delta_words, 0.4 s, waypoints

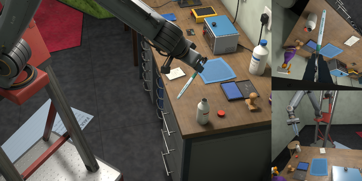R 192 802 955, 46 80 39, -65 0 76, 9. Camera 1058, -3 69 73, 100 5 0

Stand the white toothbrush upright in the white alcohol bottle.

R left 8 up 2 near 17 tipaway 2 ccw 4 tipright 3 close 9
